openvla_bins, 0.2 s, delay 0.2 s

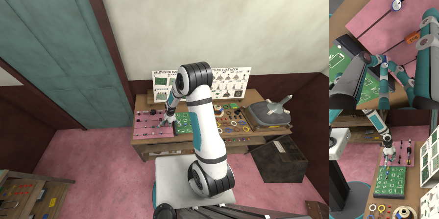R 42 123 968, 0 61 80, -7 -79 60, 9, tips 0 -13 146, 101 -33 140, 8 11 146, -7 9 146, -100 -33 140. Base. Camera 909, 0 -61 -79

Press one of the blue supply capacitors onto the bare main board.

164 124 124 128 128 128 0 128 128 128 128 128 128 128 128 128 128 128 128 128 128 128 128 128 128
